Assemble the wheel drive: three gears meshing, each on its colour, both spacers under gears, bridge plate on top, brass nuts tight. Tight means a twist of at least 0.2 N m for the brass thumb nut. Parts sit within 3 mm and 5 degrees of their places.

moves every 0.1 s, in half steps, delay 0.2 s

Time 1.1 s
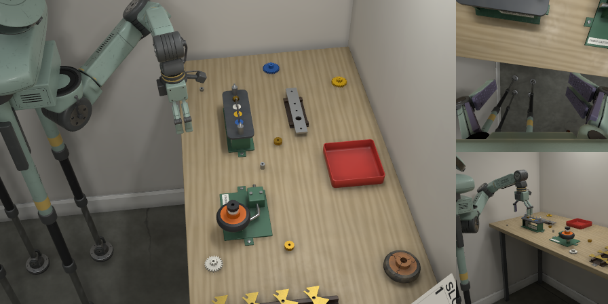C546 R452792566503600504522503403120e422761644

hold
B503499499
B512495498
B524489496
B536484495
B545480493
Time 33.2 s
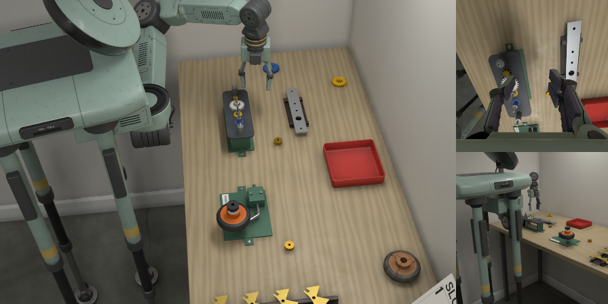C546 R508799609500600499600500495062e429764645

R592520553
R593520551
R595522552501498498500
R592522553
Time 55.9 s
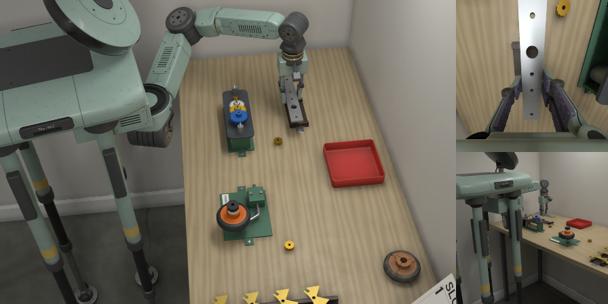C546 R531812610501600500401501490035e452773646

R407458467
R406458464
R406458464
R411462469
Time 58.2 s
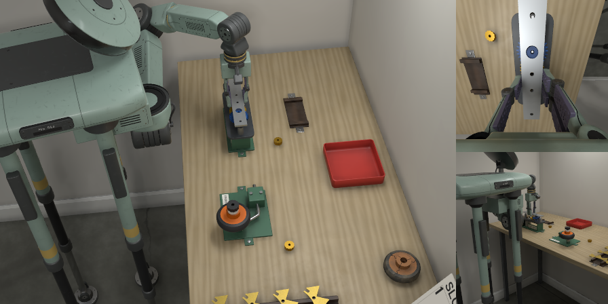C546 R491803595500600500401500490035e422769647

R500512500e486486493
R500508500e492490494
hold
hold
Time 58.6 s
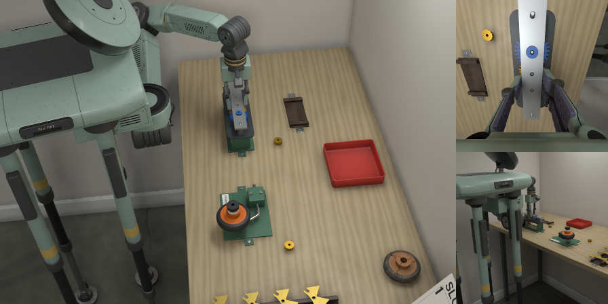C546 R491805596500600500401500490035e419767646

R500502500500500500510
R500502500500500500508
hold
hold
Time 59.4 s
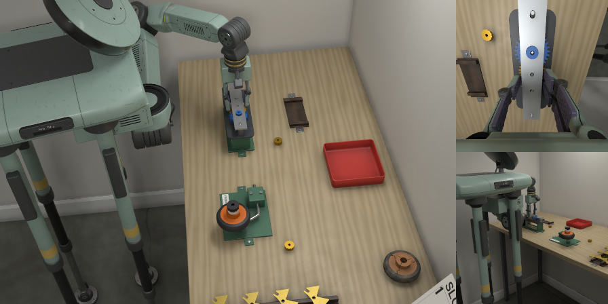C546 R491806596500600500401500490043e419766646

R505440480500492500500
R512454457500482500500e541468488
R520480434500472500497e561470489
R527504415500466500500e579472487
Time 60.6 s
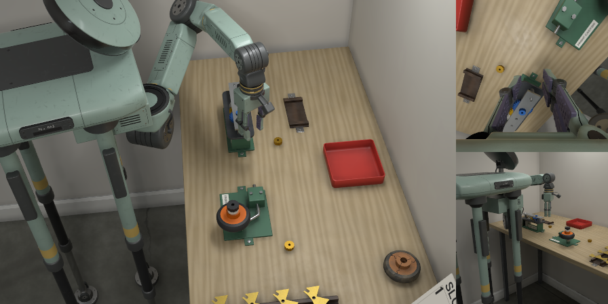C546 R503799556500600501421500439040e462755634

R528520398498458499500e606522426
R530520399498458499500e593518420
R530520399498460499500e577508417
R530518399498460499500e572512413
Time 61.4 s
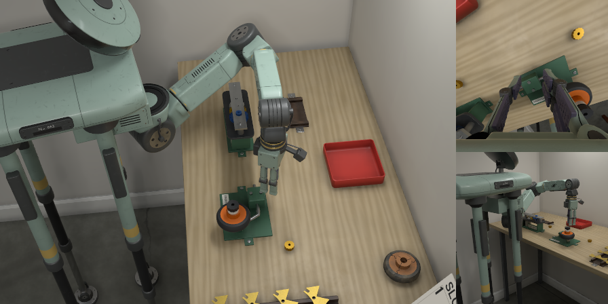C546 R514807516499600500465500407040e502761601

R530522404498460499500
R527532415498464499500e527518420
R524546430499470497500e530542432
R516554457499482497500
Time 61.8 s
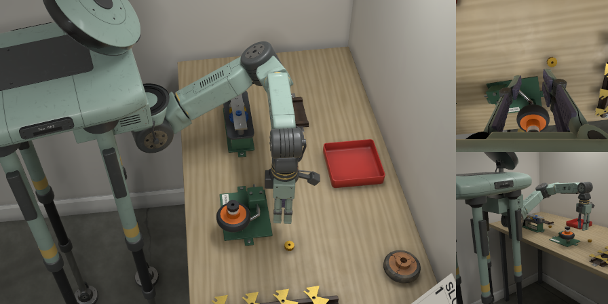C546 R521812493499600500497500400040e510762581

R508552479498492499500
R503536495
R503520499
hold
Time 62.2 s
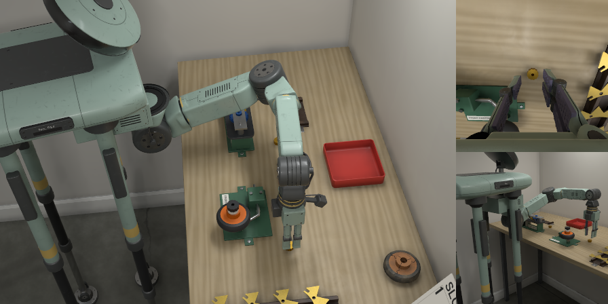C546 R524822482500600500512500401040e515769571

hold
hold
R500506500
R500514500
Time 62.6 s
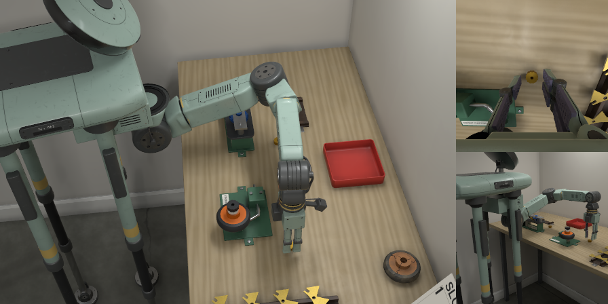C546 R524824482500600500512500401040e515771572

R501522503
R502524501
R500518500
R500510500
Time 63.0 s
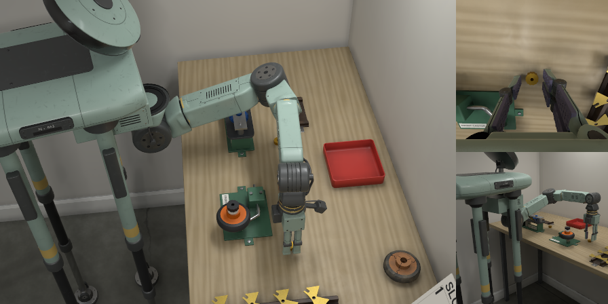C546 R524827482500600500512500401040e515772572

R500506500
R500502500
hold
R500500500500500500474
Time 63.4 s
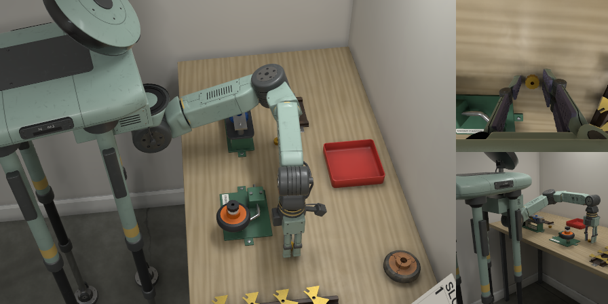C546 R524830482500600500512500401040e516773572

R500500500
hold
hold
hold
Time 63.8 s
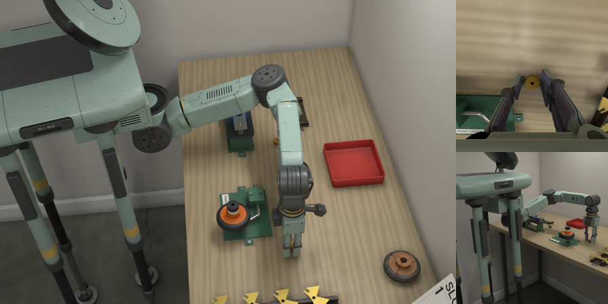C546 R524830482500600500512500401032e516773572

hold
hold
hold
R499486502
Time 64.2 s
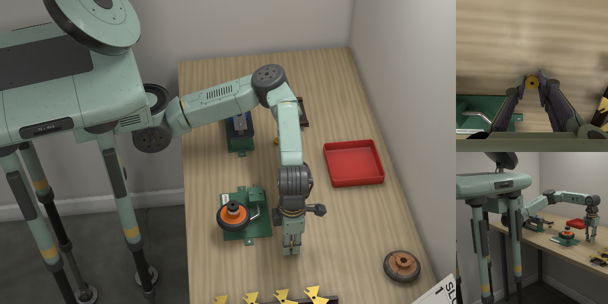C546 R524830482500600500512500401024e516773572

R498470504500498500500
R494448517500492500500
R488436534500484500500
R479442563500472500500
R471454586502462501500
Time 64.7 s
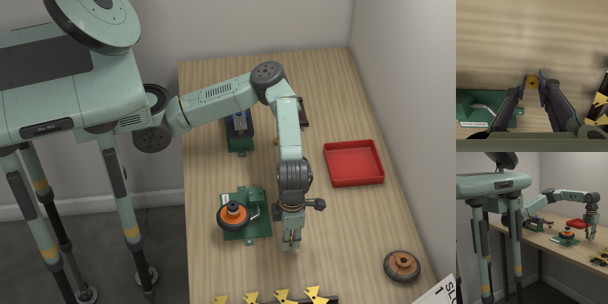C546 R524824483500600500514500401024e515770573

R466464599502456501500e462476595
R465468603501454503500e464498594
R466468605501452503500e464512596
R466468605501454503500e453506595
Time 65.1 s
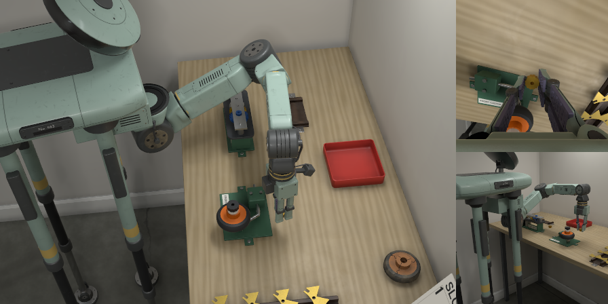C546 R518813500501600500539499408024e508763589

R464470605502454501500e438492593
R464470605502452501500e426486591
R463468606502452501500e416488589
R464468605501454503500e412494582
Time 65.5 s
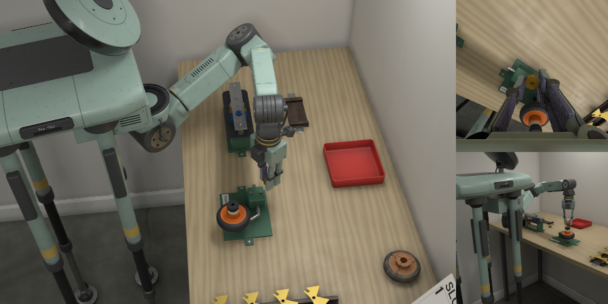C546 R511806522501600499567499426024e497763610

R464468605501452503500e394484578
R466468604501452503500
R465470603502454501500
R465470601502456501500
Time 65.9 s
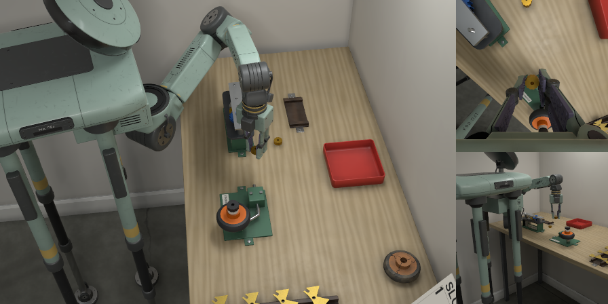C546 R503800544501600499589499454024e477761628

R470478592501460503500
R477490571501468503500e417506529
R484512548502478501500e438506519
R490526526500488500500
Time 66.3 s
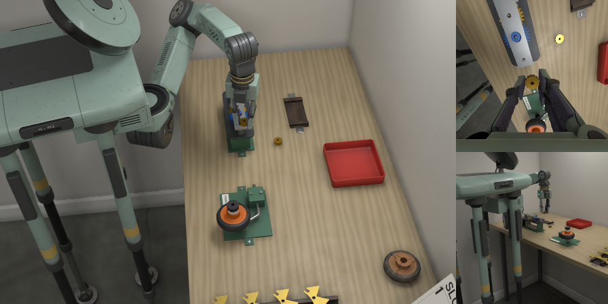C546 R496794565500600499599500484024e455761640

R498526510
R501516503
hold
hold
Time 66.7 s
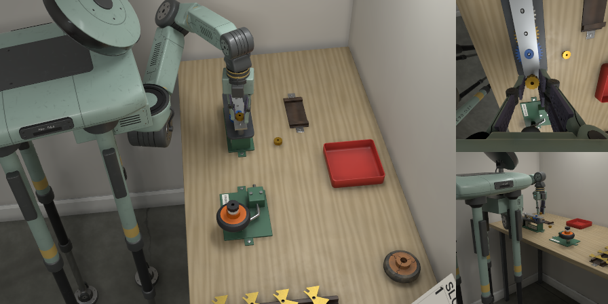C546 R493798572500600500600500495024e446764644

hold
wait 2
R500506500
R500510500
R500512500
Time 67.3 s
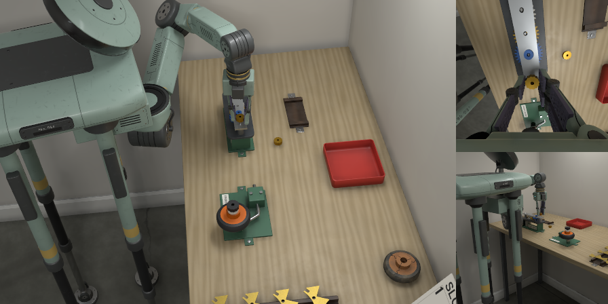C546 R493798572500600500600500494024e446764644

R502512501
R502510501
R500508500502502501500
R500506500502522501500e506504501
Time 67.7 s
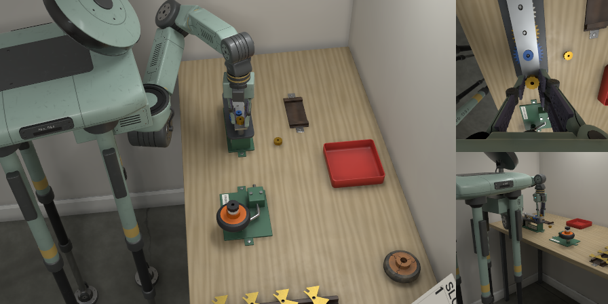C546 R493801572500600500600500494024e446765644

R502504501500546500500e504506502
R502504501500574500500e514518504
R502504501500596500500e512516503
R502504501500604500500e508510502
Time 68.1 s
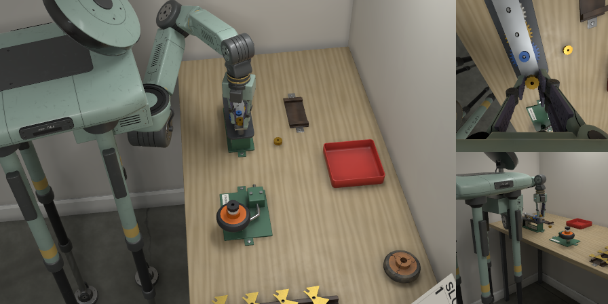C546 R493802572500600500596500472024e446766644

R502504501500608500500e504504502
R503504499500606500500e500498500
R503504499500606500500e500500500
R503504499500606500500e497498501
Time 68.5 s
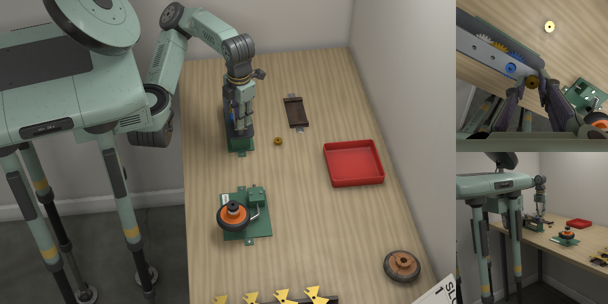C546 R494802571500600500551500414024e448768645

R501504498500608500500e504504502
R500504500500608500500e502504501
R500504500500608500500e504506502
R500504500500606500500e502504501
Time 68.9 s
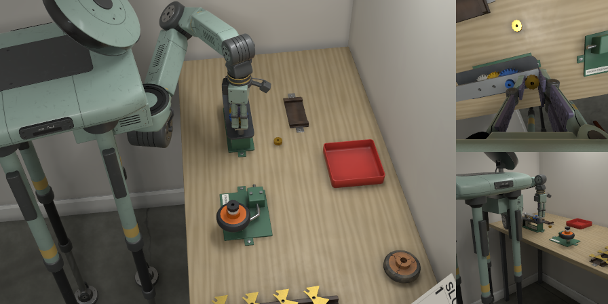C546 R494802571500600500476500403024e448767644

R500504500500608500500e497498501
R500504500500608500500e500500500
R500504500500606500500e497500501
R500504500500608500500e494496499
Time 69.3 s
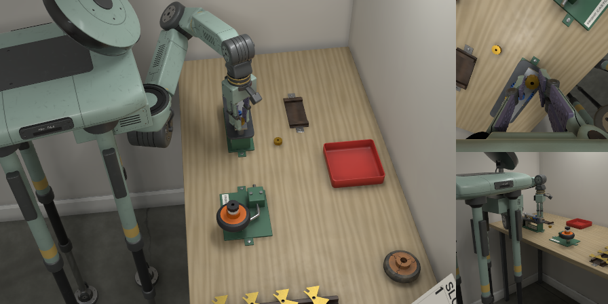C546 R494802571500600500416500446024e449768644

R500504500500608500500e500502500
R500502500500608500500e502504501
R500502500500606500500e502504501
R500502500500606500500e499502502
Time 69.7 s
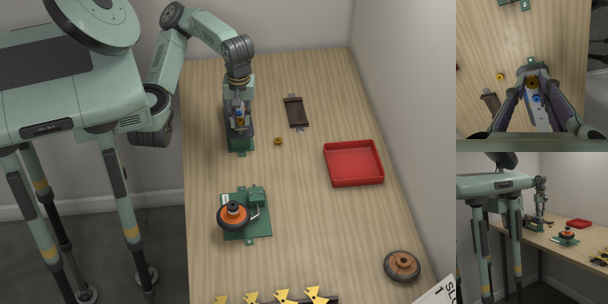C546 R493802571500600500402500522024e448767644

R499502502500606500500e497500501
R499502502500608500500e499504502
R499502502500606500500e498500499
R499502502500606500500e492494498
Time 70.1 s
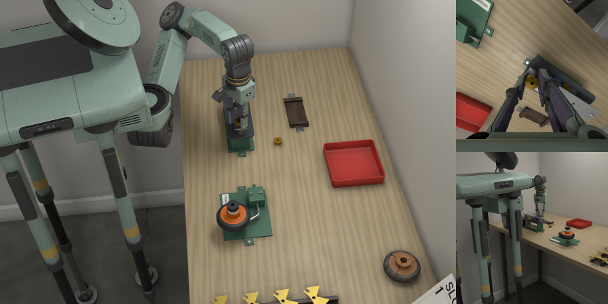C546 R493802571500600500445500583024e448768645

R499502502500604500500e498500499
R501502503500604500500e510514502
R501502503500602500500e527530504
R502502501500586500500e519520502
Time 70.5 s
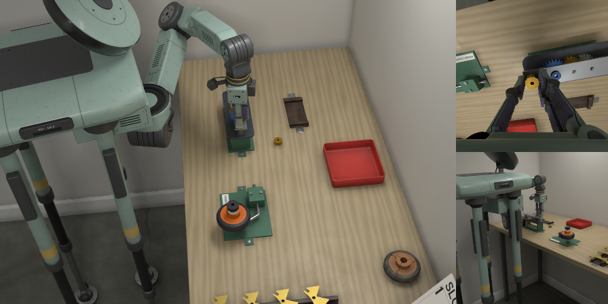C546 R493802571500600500519500598024e448768645

R502502501500562500500e512510499
R502502501500536500500
hold
hold
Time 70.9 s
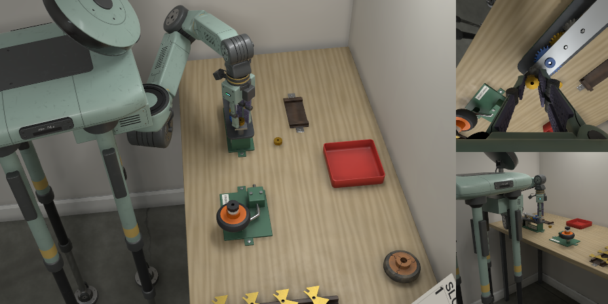C546 R493802571500600500568500573024e451771645

R500502500500476500510
R500502500500448500506e467464495
R500502500500420500500
R499500497500400500500e439428480
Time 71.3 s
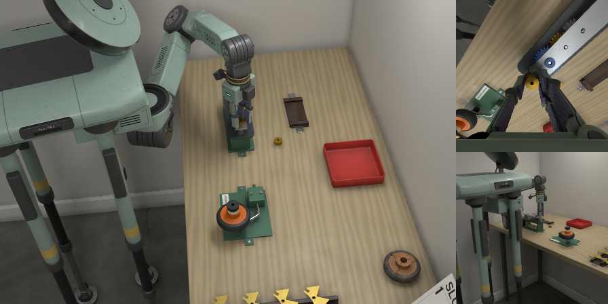C546 R493802571500600500562500579029e451771645

R501500498500390500500e449440480
R500498500500390500500e478474490
R500498500500390500500e498498499
R501500498500388500500e505504503
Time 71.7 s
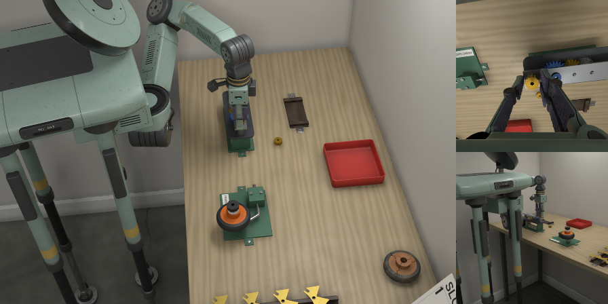C546 R493802571500600500494500600030e440759642

R501500498501388498500e498496499
R503500499501388498500e495494497
R502500501500386500500e498498499
R502500501500390500500e504504502
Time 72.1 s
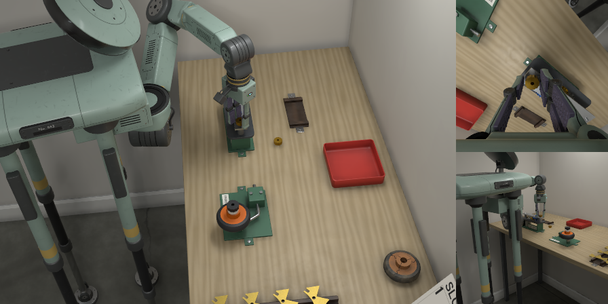C546 R493802571500600500431500572030e440758642

R500500500500388500500e505506503
R500500500500388500500e500500500
R502500501500388500500e496496498
R502500501500388500500e498498499
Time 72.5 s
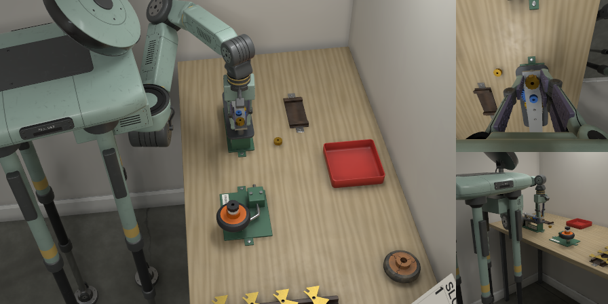C546 R494802571500600500400500498030e440758642

R502500501500388500500e501504503
R500500500500388500500e503504504
R499500502500390500500e496498500
R499500502500388500500e496498500
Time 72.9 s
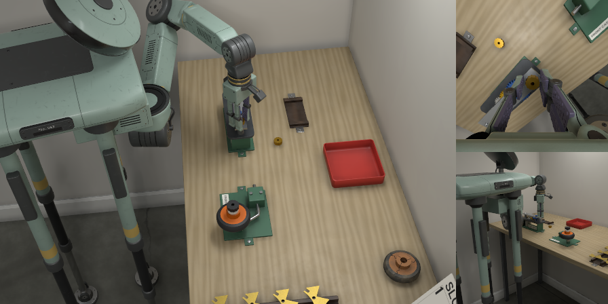C546 R494802571500600500441500419030e440758642

R499500502500390500500e500502500
R500500500500386500500e505506503
R500500500500388500500e496496498
R499500502500388500500e493494497
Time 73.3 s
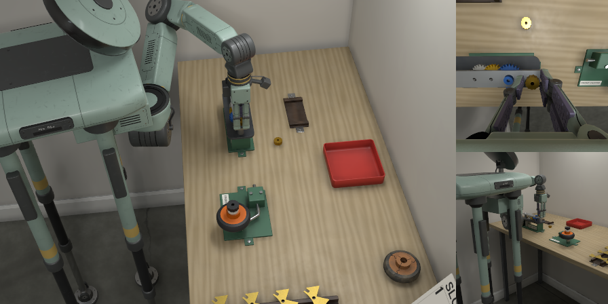C546 R494802572500600500519500402030e439758642

R499500502502390501500e500500500
R499500502500394500500e502504501
R500500500500408500500e507510503
R498500499500436500484e502502501
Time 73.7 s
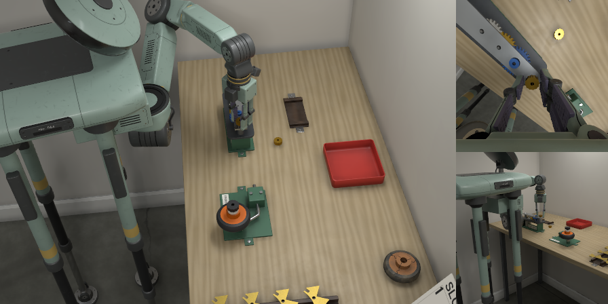C546 R494802572500600500584500446030e439757642

R500500500500488500500
R500500500500536500500
R501502498500578500500
R501502498500602500500e547552513
